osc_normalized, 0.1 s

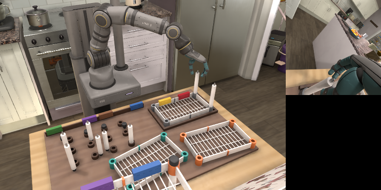R 461 340 145, 3 3 -100, 76 65 4, 32, tips 13 16 104, 20 60 105, 5 61 105. Base. Camera 1175 -249 663, -75 33 -57, 43 90 -3

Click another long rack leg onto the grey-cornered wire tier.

[0.025, -0.090, 0.071, 0.005, 0.003, -0.014, 0.05, 0.000, 0.000, 0.000, 0.000, 0.000, 0.000, 0.000, 0.000, 0.000, 0.000, 0.000, 0.000]
